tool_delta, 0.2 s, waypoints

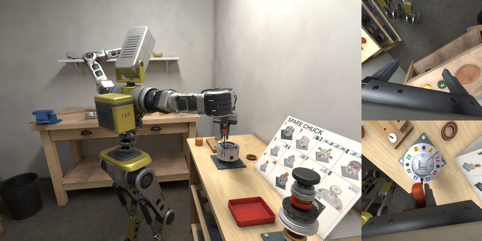R 211 348 876, -1 100 -2, 92 1 -38, 15. L -319 99 1386, 0 100 0, -78 0 62, 110. Base. Camera 509, -1 28 96, 100 3 0

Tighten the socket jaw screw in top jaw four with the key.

R500499495501500500485 L500500500 B500500500
